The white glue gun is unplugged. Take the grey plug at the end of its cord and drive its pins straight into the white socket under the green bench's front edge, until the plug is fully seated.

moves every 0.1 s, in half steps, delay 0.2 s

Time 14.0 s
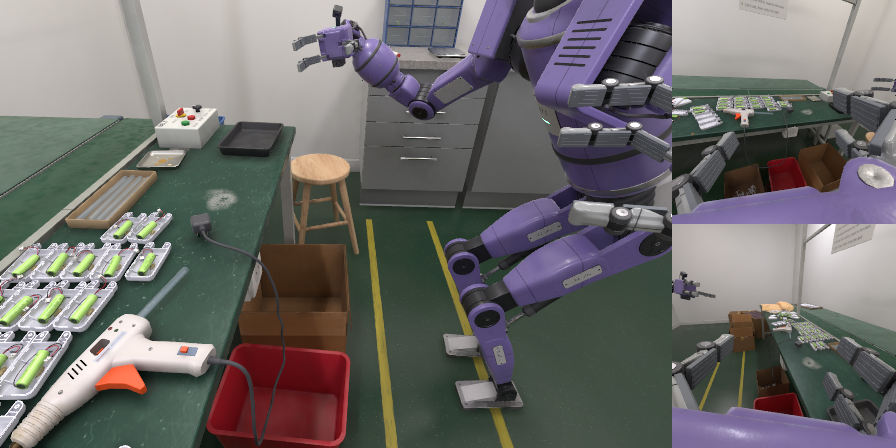C534 R492541509472507404406519529128e578586565 L559535335408515537530468590128e689543350

hold
L486506506500506502500
L464516511502512506500
L437528518504520510500
L421538526504528514500
L413542530502532514500
L411540530500532514500
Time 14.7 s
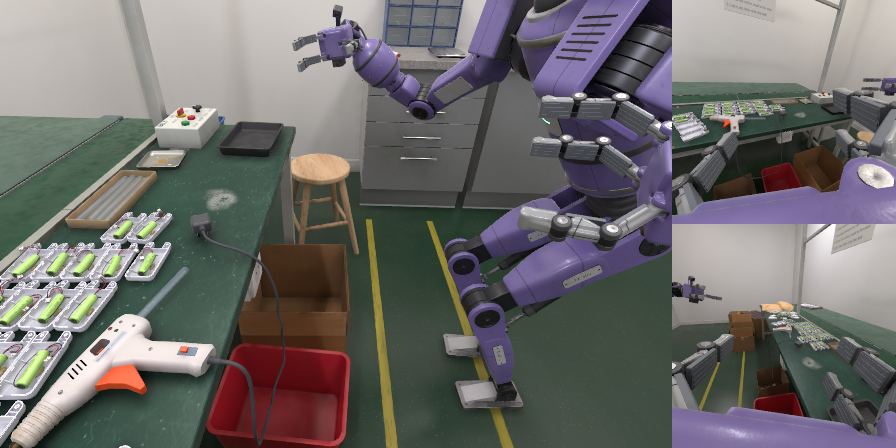C534 R492541509472507404406519529128e578586565 L547541340414507551546469583128e676554339

L411540532498532512500
L413542532496532510500
L413542534492532508500
L413540534488530508500
L415540536486530506500e377494467
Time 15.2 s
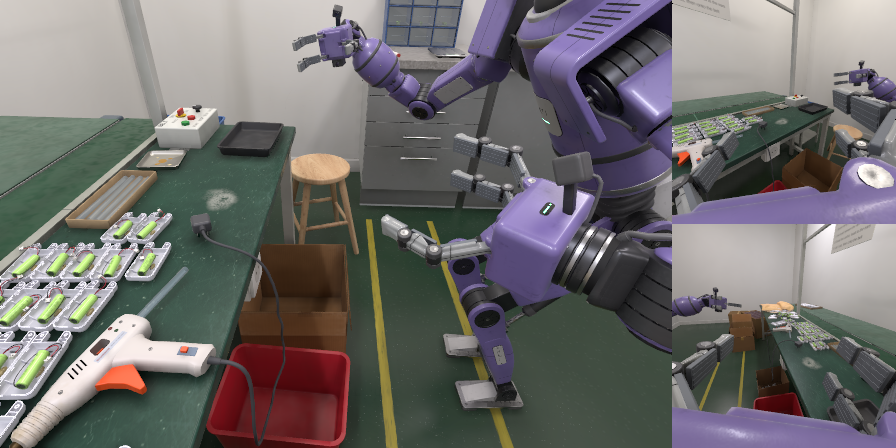C534 R492541509471507404406519529128e578586565 L522553348435500576574478564128e642568325

L417540536482528504460
L417538538478526501460
L419536540474524499460
L423534540472520499500
L425532538470518497500
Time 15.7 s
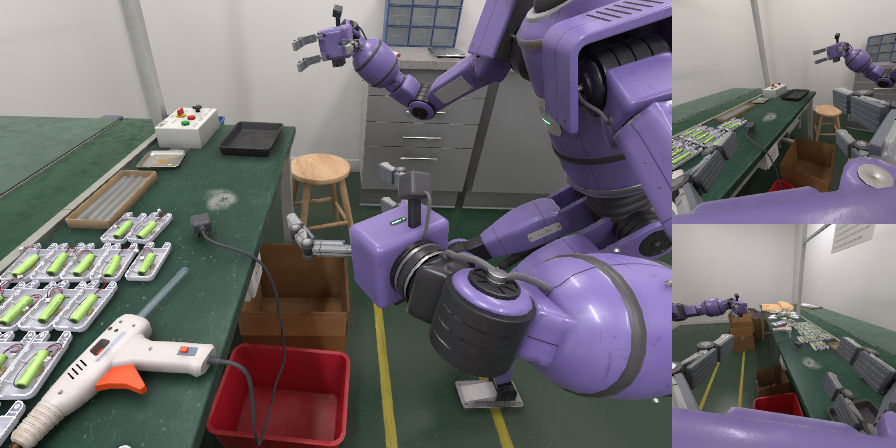C534 R492541509471507404406519529128e578586565 L498564359459512590590491542128e606564319

L427528538466514495460
L427526540464510495467
L431524542464506493500
L431522542464504491500
L431520542464500491500
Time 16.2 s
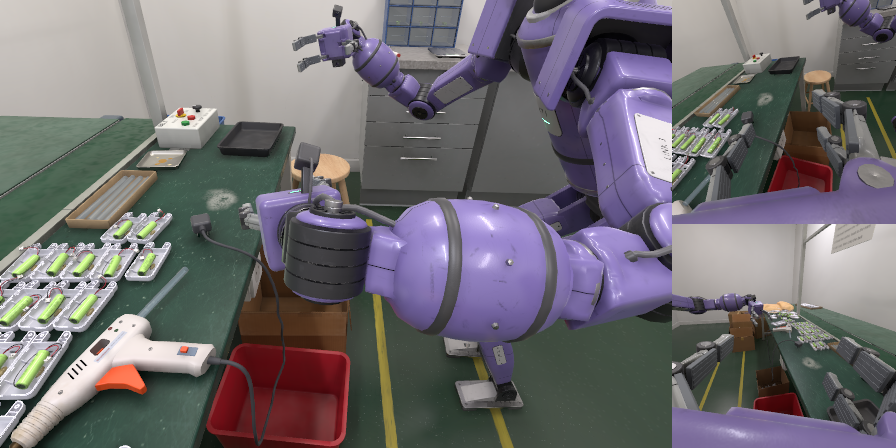C534 R492541509471507404406519529128e578586565 L478572370473542587595498530088e578554321

L431516542464498491500
L431514544464496491500
L429514546466494491500
L429514548466490489500
L427512550466488489500
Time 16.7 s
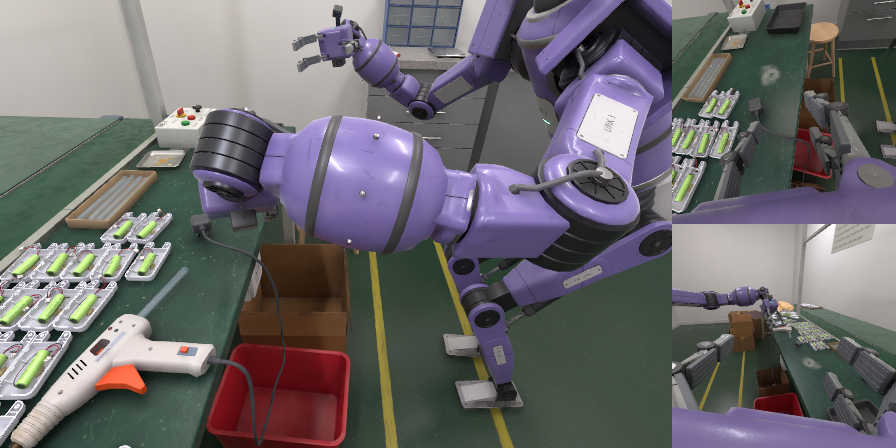C534 R492541509472507404406519529128e578586565 L459576381478570568595499531068e555546332

L431510548470490489500
L437510542474490491500
L449508535478490493500
L463506527484492496500
L477504519
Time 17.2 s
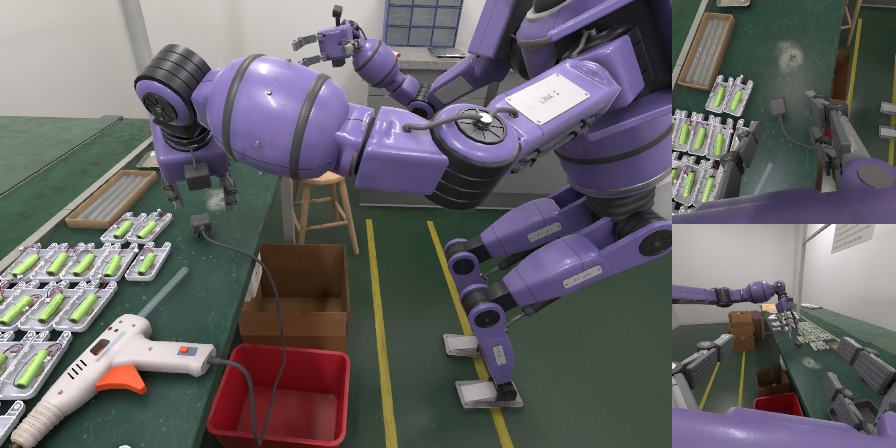C534 R492541509472507404406519529128e578586565 L442579391481586547592499538068e537541348

L492504510498498500500
hold
hold
L498522512498500500489
L493544524
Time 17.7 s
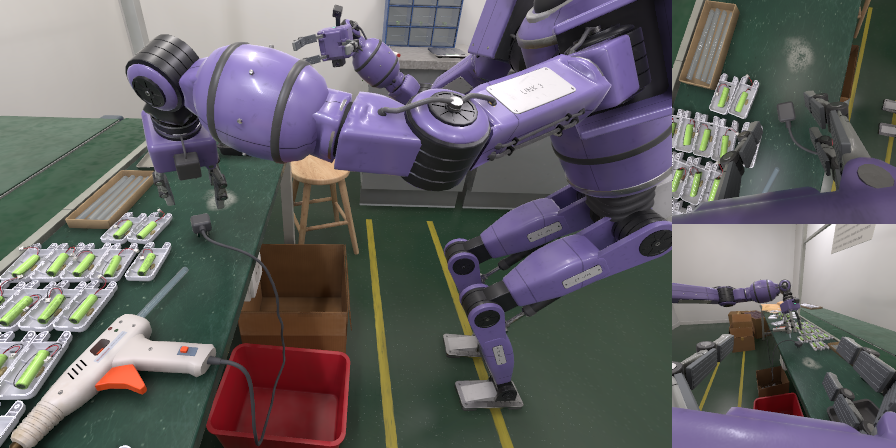C534 R492541509471507404406519529128e578586565 L438579394482589542591500541068e531539355

L489554528
L489550526
L491542520
L494534516
L496522510
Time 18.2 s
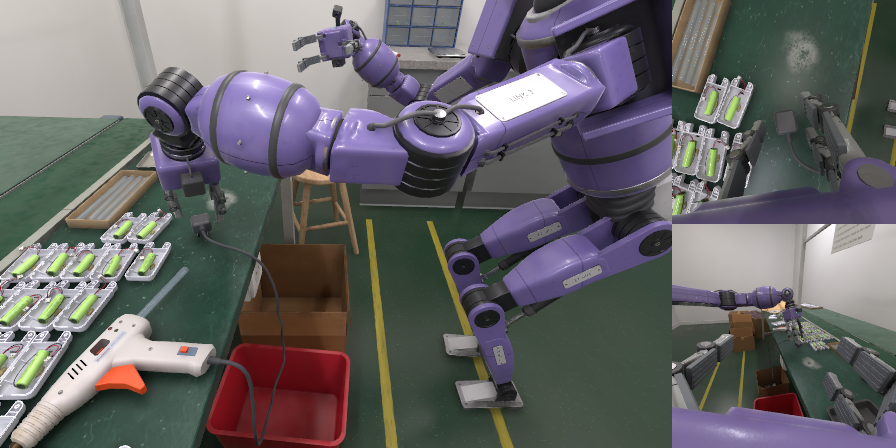C534 R492541509472507404406519529128e578586565 L436591400482589541591500541057e530543359

L498514506
L498506502
hold
hold
L500498500500500502460
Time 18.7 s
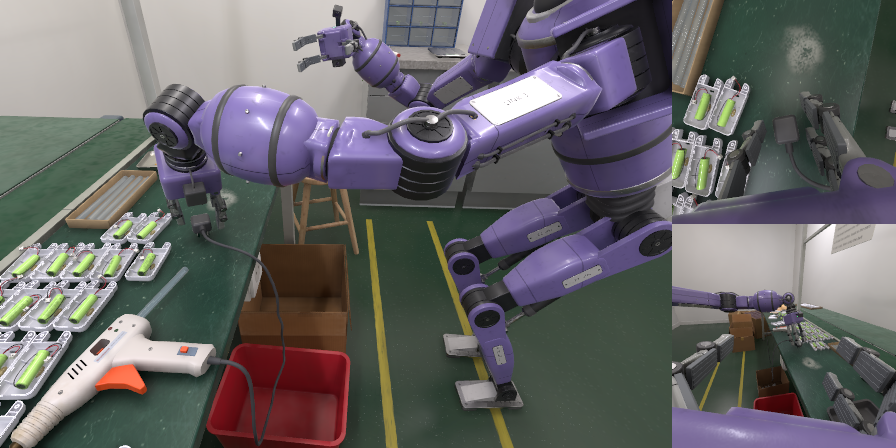C534 R492541509471507404406519529128e578586565 L435596402482589541591500541057e529546361

L500500500500500502460
L500500500500500500460
L500500500
L500500500500500500460
L500500500500500500465
hold
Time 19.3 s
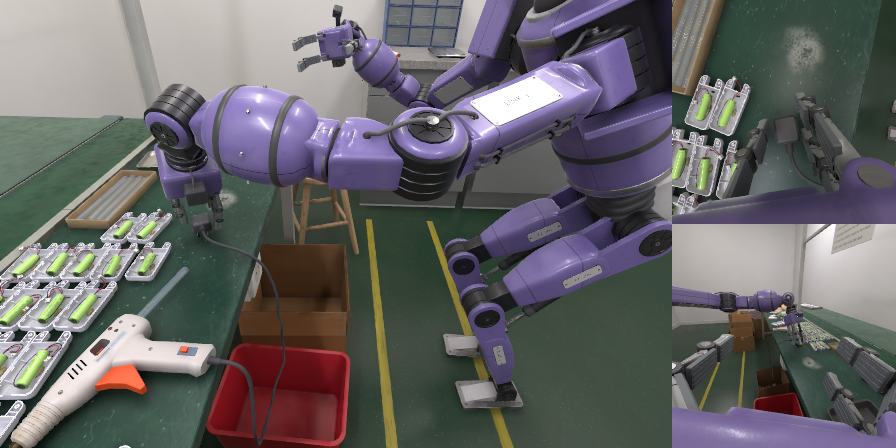C534 R492541509472507404406519529128e578586565 L435595402481589541591500541035e529546361

hold
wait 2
L500486500
L500470500
L500454500
L500450500
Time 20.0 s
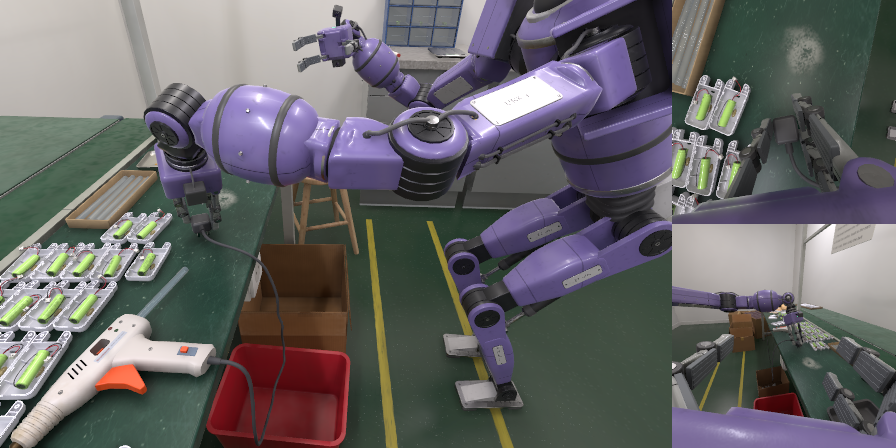C534 R492541509472507404406519529128e578586565 L435595402481589541591500541035e529545361

L500468500
hold
hold
hold
hold
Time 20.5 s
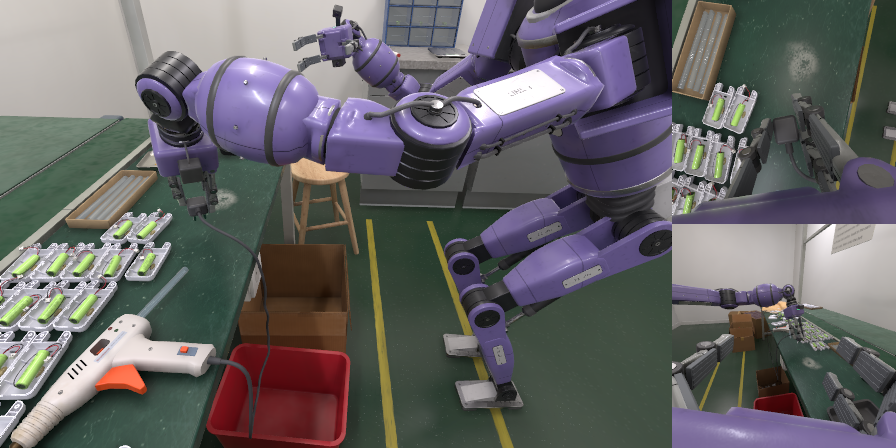C534 R492541509472507404406519529128e578586565 L435585402481589541591500541035e529541360

hold
hold
hold
hold
hold
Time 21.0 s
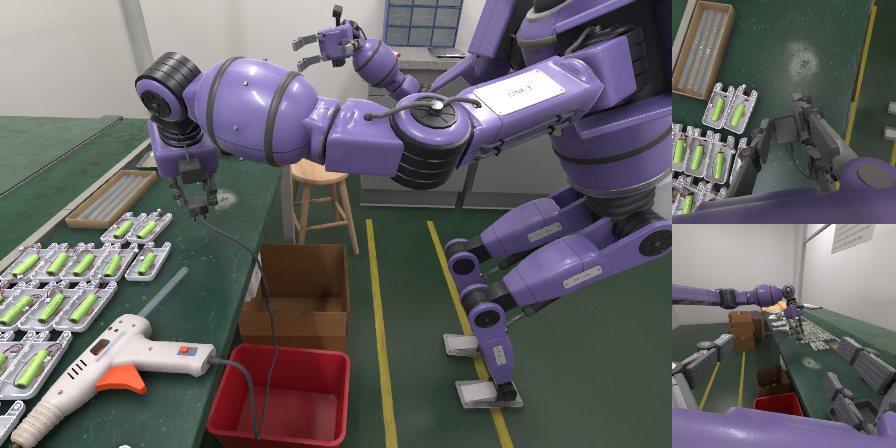C534 R492541509472507404406519529128e578586565 L435586402481589541591500541035e529541360

hold
hold
hold
hold
hold
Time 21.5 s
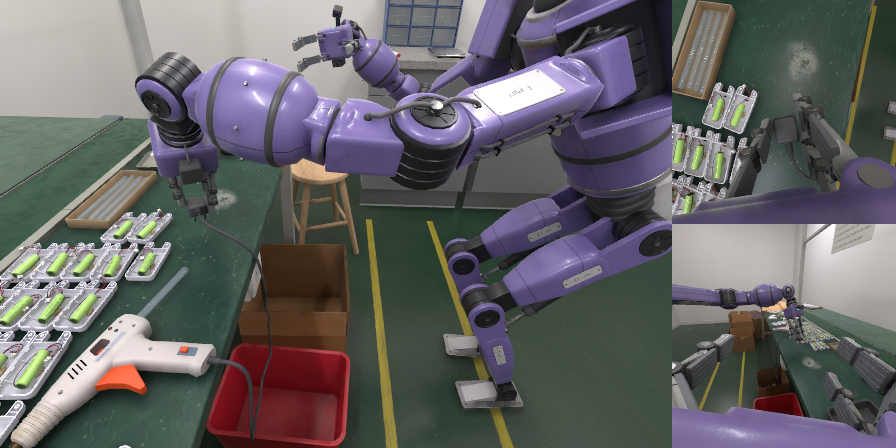C534 R492541509472507404406519529128e578586565 L435586402481589541591500541035e529541360

hold
L504496502504498508500
L510494506510494516500
L516492506515492522500
L520492509519490527500
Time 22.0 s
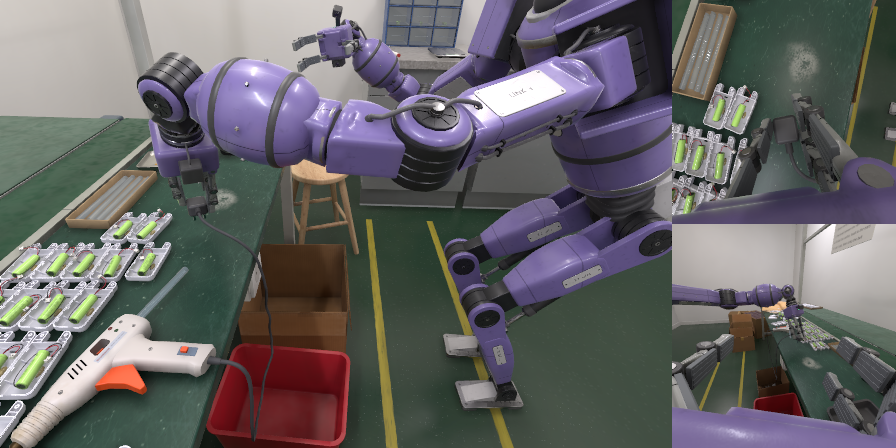C534 R492541509472507404406519529128e578586565 L435585403477588542591504542035e532544355

L522490511521490529500
L524490509521490529500
L528492507521490529500
L530494505521490529500e571536452
L532494503521490529500
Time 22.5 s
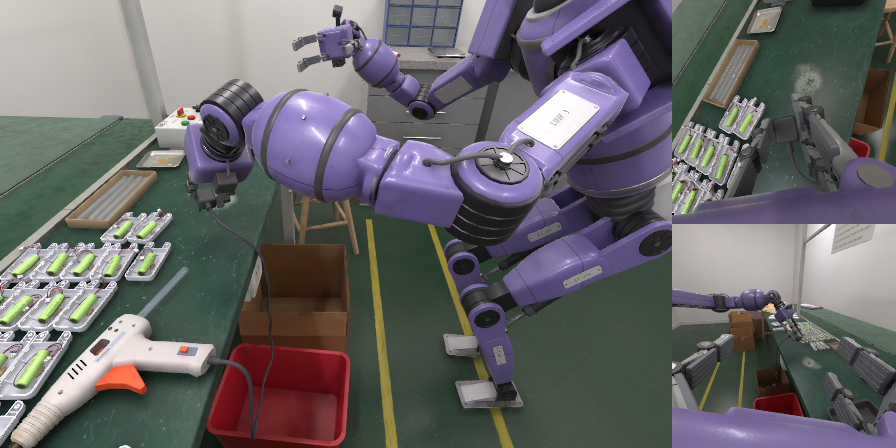C534 R492541509472507404406519529128e578586565 L441583405451570552583518553035e550552338

L534496501521490529500
L536498501521490529500
L540500499521490529500
L542502497521490529500
L544504497523490527500
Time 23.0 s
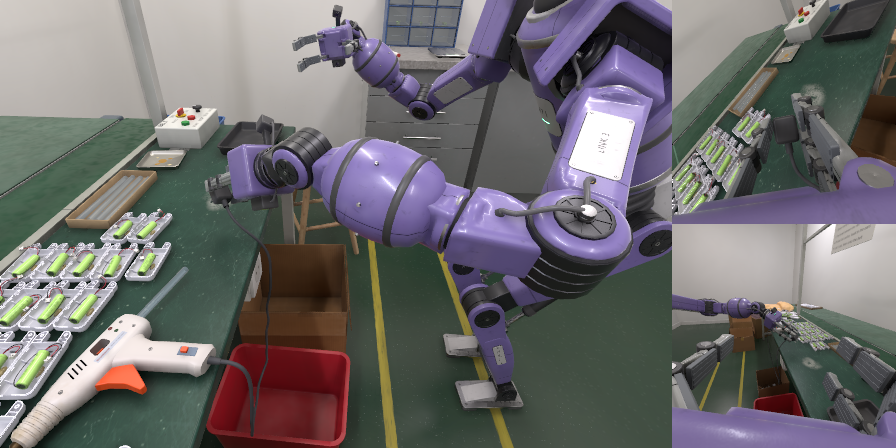C534 R492541509472507404406519529128e578586565 L451582406430542558570528565035e570560328

L546508495523488527500
L550512491523488527500
L552518489523486527500
L552522487523486527500
L550528485523484527500
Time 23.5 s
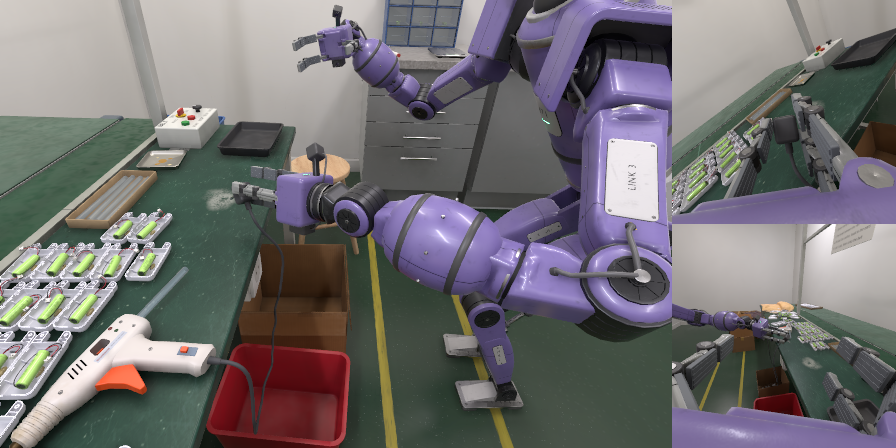C534 R492541509472507404406519529128e578586565 L464583404417510555555528578035e592582331

L552532485523482525500
L552538487523482523500
L548542489521482523500
L540550489521480521500
L536554491521478521500
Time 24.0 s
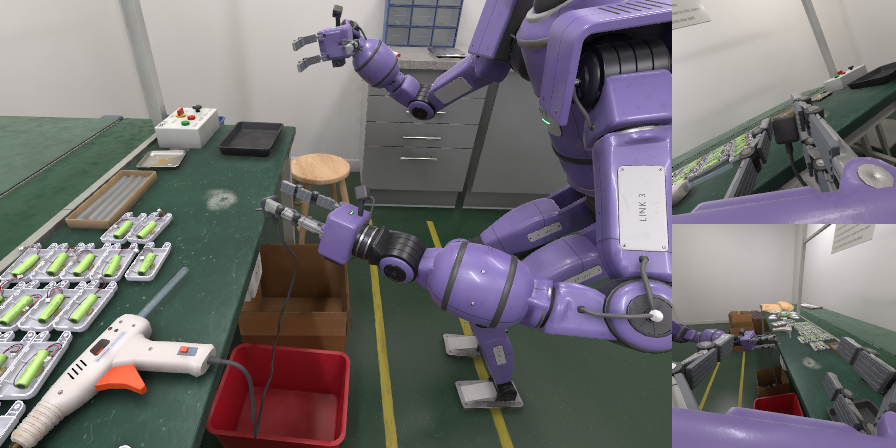C534 R492541509472507404406519529128e578586565 L479592400411479540536520591035e613598343

L532556493520476519500
L526558495520476517500e518548581
L516554498518478514500
L510546502514480512500
L504536502510484510500
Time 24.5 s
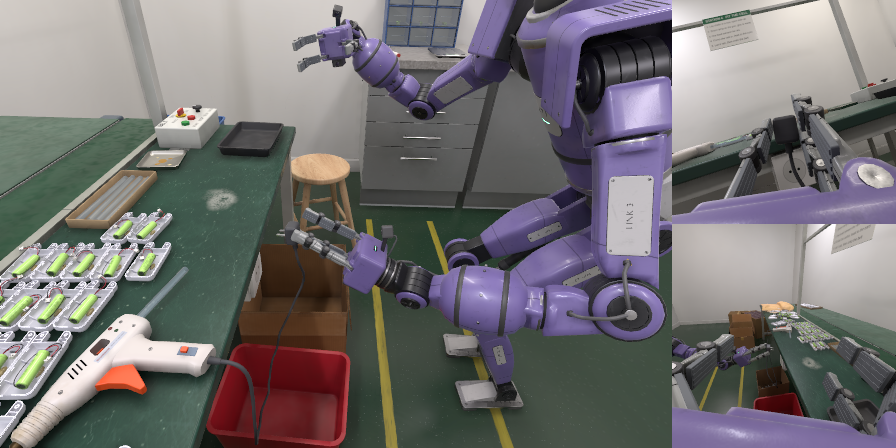C534 R492541509471507404406519529128e578586565 L489607397411457514512506599035e619610362

L502524502508490506500
L500512500504496502500
L500504500502498500500
hold
hold
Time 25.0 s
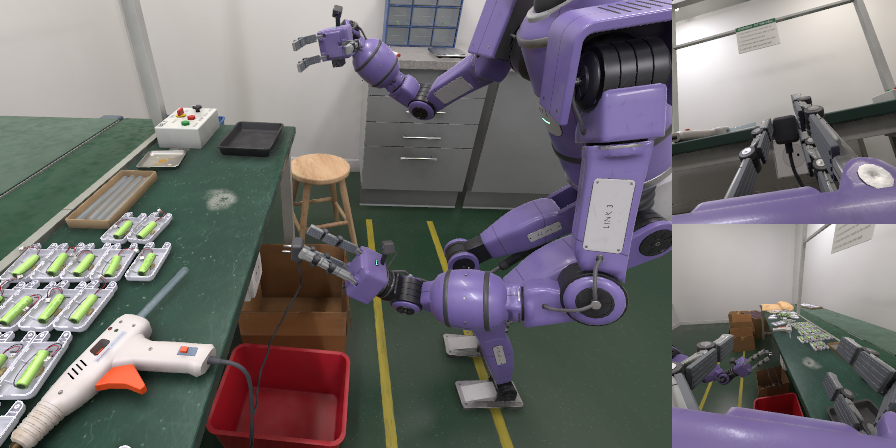C534 R492541509471507404406519529128e578586565 L490614398413450501502500600035e617614370

hold
hold
hold
L492524500
L482548500
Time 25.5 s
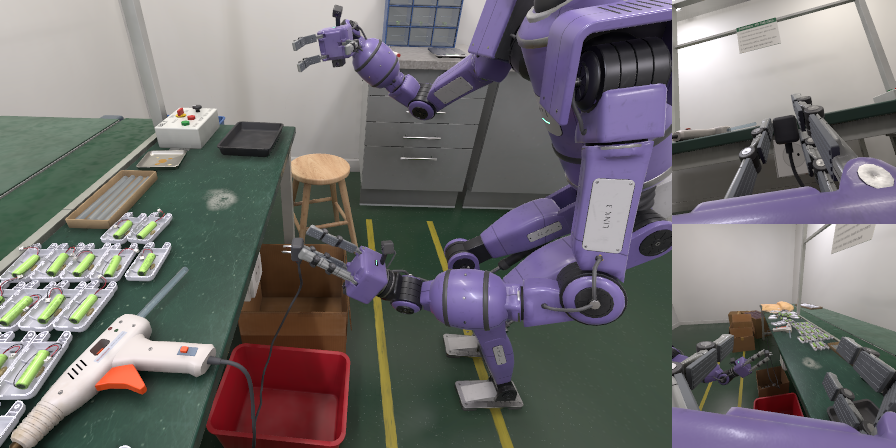C534 R492541509472507404406519529128e578586565 L490614398413451501501499600035e617614370

L474556499
L470550499
L468538501
L468522501
L472510501
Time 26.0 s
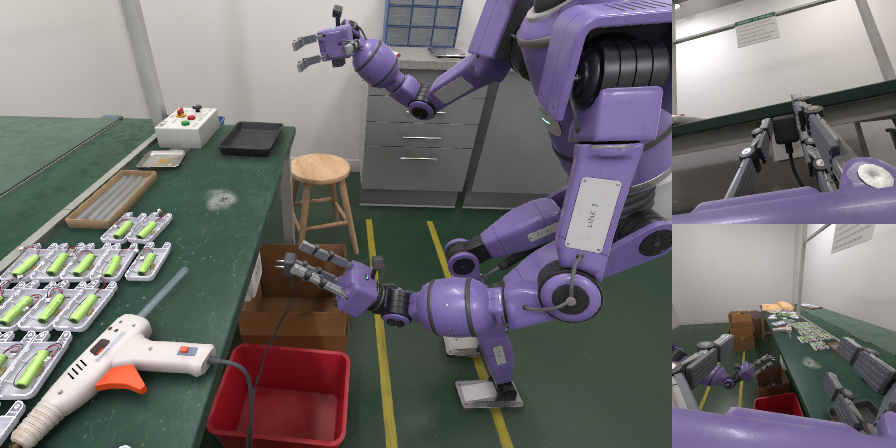C534 R492541509471507404406519529128e578586565 L484627398413450501502500600035e605616374

L478502501
L482500500
L486500500
L488500500
L486498500
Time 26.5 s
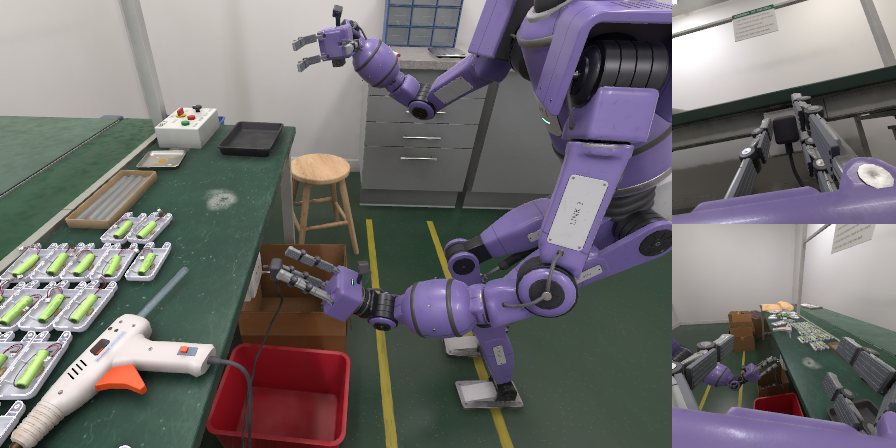C534 R492541509471507404406519529128e578586565 L477629398413451501501500600035e600616375

L486500500
L488500500
L492498502
hold
hold
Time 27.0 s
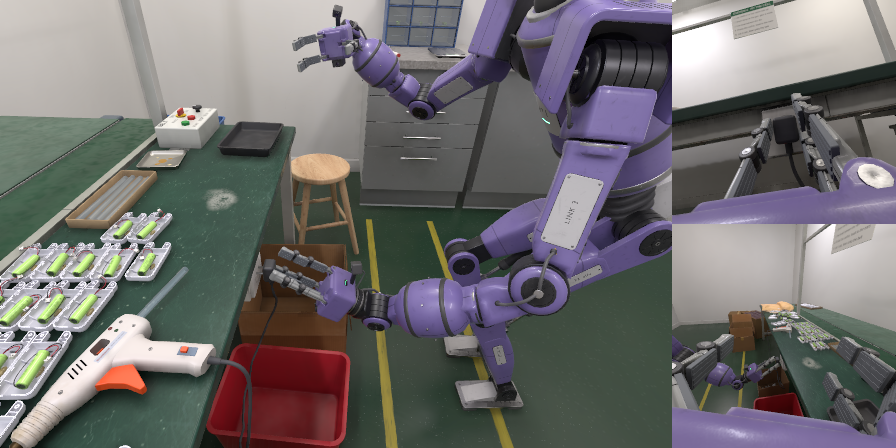C534 R492541509472507404406519529128e578586565 L474629398413451501501499600035e597615376

L486498502500502500500
L478498501
L474498501
L474498501
L470496501
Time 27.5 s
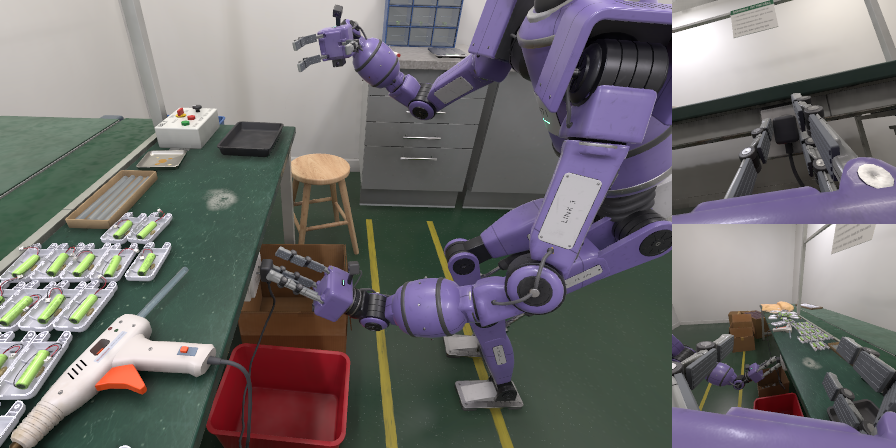C534 R492541509472507404406519529128e578586565 L472629398413451501502499600035e595615376

L466496501
hold
L474498501
L482498502
L494498500
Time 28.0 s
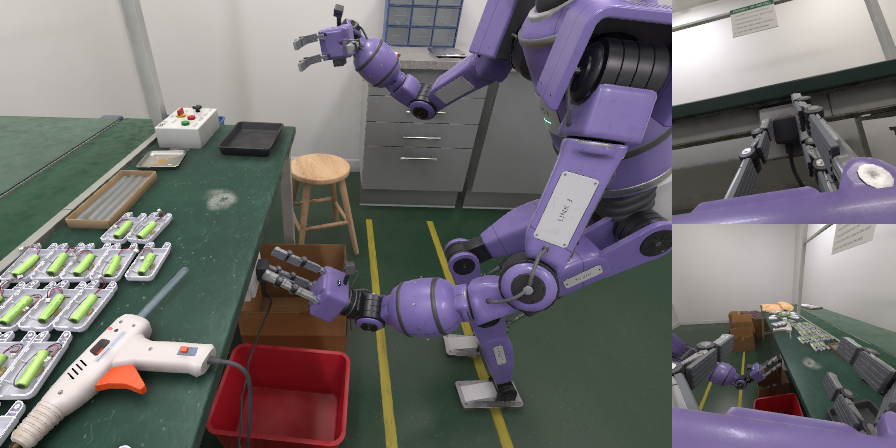C534 R493540509471507404406519529128e578586565 L471629398413450501502499600035e592615377

L502498500
L508498500
hold
L508498500
hold
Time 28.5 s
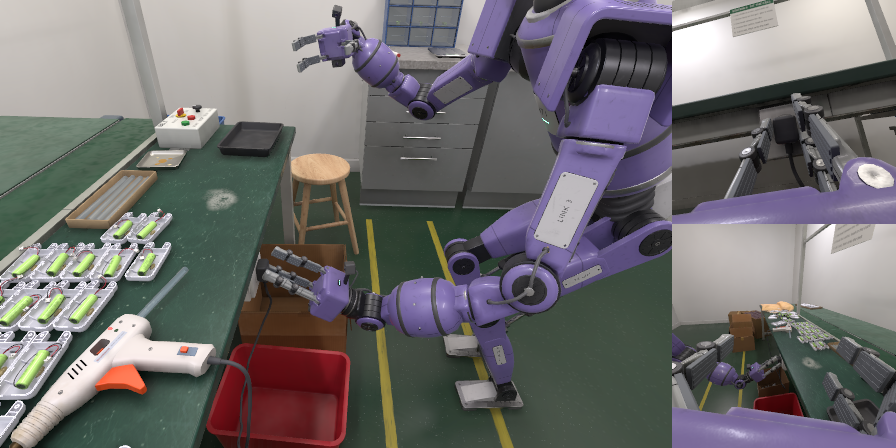C534 R492541509472507404406519529128e578586565 L471629398413451501502499600035e593615376

hold
L506498500498500502534
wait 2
L508500500
L520500501e522506503
L538500501
L564496498
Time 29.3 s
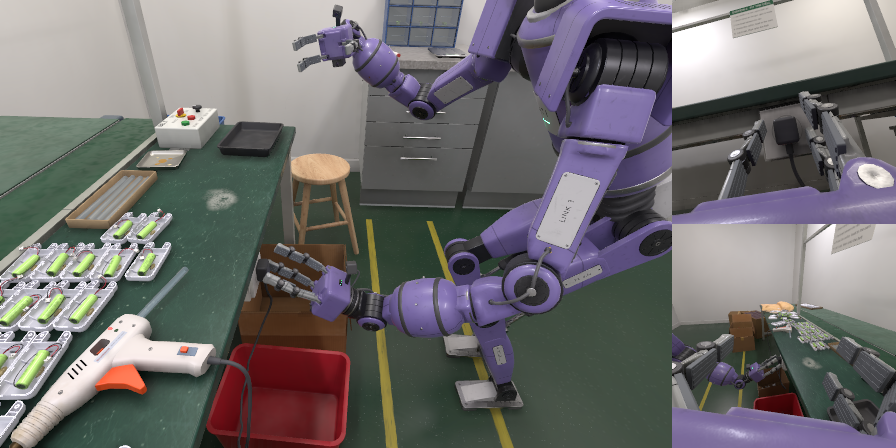C534 R492541509472507404406519529128e578586565 L472628398413451502502499600069e596615376

L582490498
L590488498
L586484498
L566486500
L542490499
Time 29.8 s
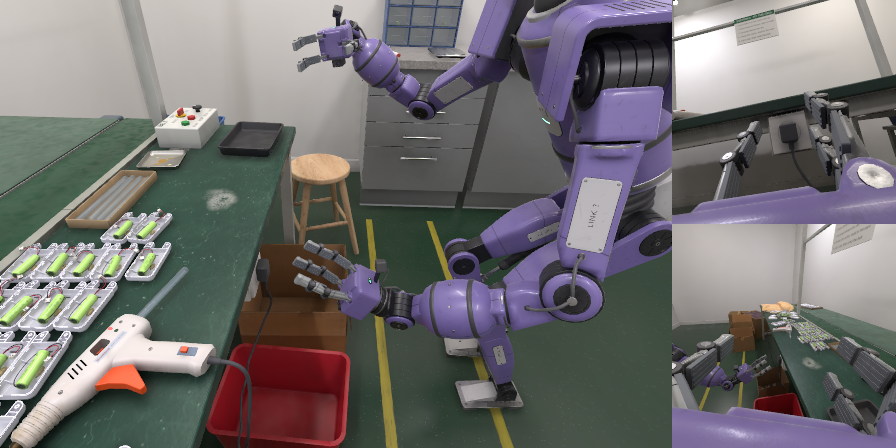C534 R492541509472507404406519529128e578586565 L492626398413451502502499600069e617615370

L518496498
L504500500
hold
hold
hold
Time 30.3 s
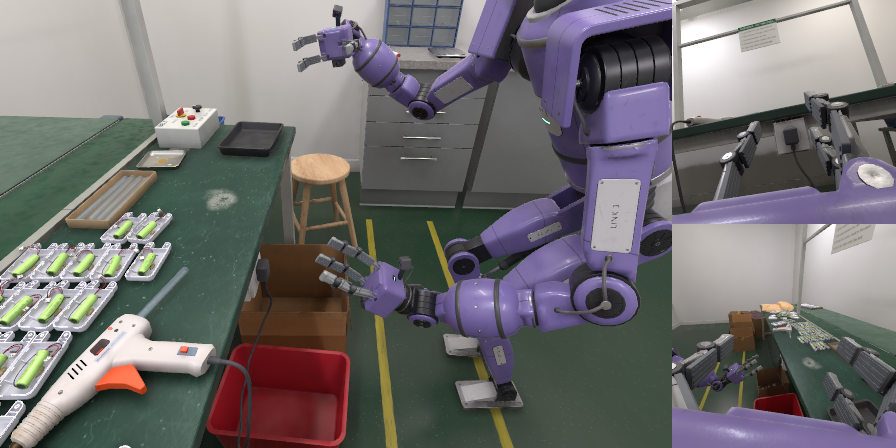C534 R492541509472507404406519529128e578586565 L500624397413451502502499600069e622614369

hold
hold
hold
hold
hold
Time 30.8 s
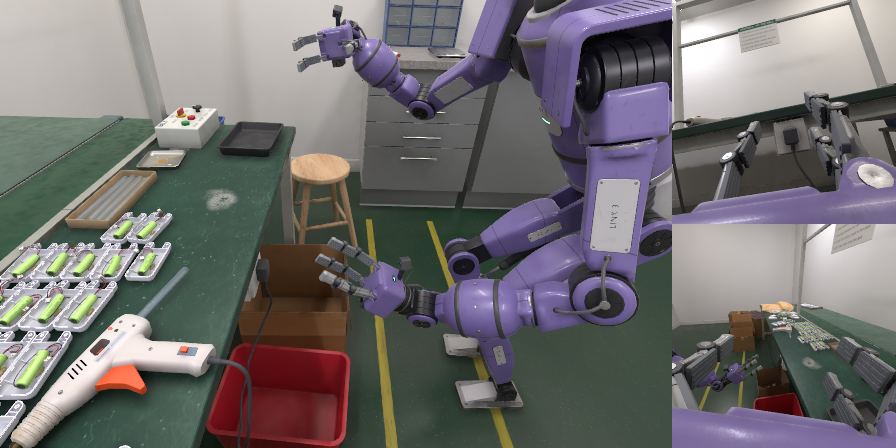C534 R492541509472507404406519529128e578586565 L500625398413451502502499600069e622614369

hold
hold
hold
hold
hold
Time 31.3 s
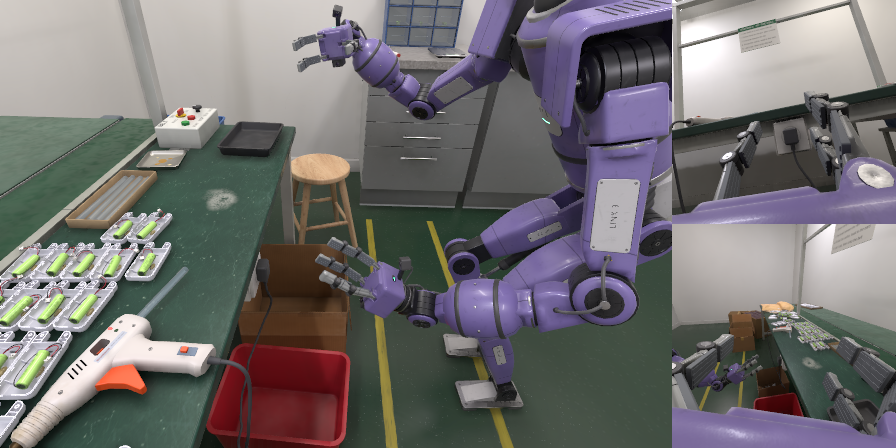C534 R492541509472507404406519529128e578586565 L500625398413451502502499600069e622614369

done
